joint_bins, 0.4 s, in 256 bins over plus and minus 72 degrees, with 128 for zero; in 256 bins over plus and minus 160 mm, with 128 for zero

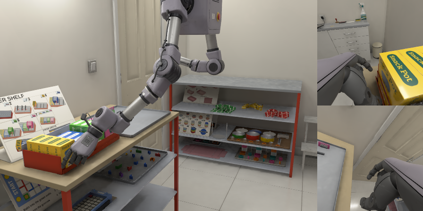R joints -18 0 123 -19 -73 30, 360 -321 219, 0 0 -100, 87 -50 0, 31, tips 15 15 124, 23 77 125, 5 43 74, -11 40 66, -27 38 59. L joints -16 35 55 -21 -26 141, 297 679 51, 50 2 -87, 13 -99 5, 45, tips 15 -5 124, 24 -87 126, 5 -43 74, -11 -40 66, -27 -38 59. Torso joints 737. Base. Camera -493 1526 558, 42 -88 -25, -90 -43 -1

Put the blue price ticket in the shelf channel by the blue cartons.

128 128 128 128 128 128 82 128 128 128 128 128 128 128 128 128 128 128 128 128 128 128 131 128 125 129 129 126 119 128 128 128 128 128 128 128 128 128 128 128 128 128 128 128 128 128 128 128
